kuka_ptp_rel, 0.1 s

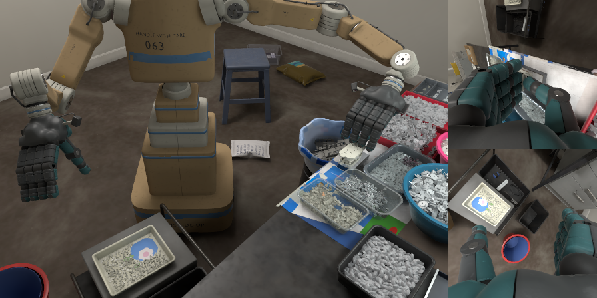R joints 37 29 103 40 -101 35, 643 -251 778, 43 22 -88, 89 -26 37, 156, tips 0 -96 181, 43 93 184, 14 93 184, -14 93 184, -43 93 184. L joints 0 84 65 134 -70 -82, 496 624 792, 51 -52 -68, -49 48 -73, 1, tips 0 16 179, 43 -11 183, 14 -11 183, -14 -11 183, -43 -11 183. Torso joints 324. Camera 1357 188 1457, -78 1 -63, 1 100 0

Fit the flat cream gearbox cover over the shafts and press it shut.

L: GRIP(0.0)
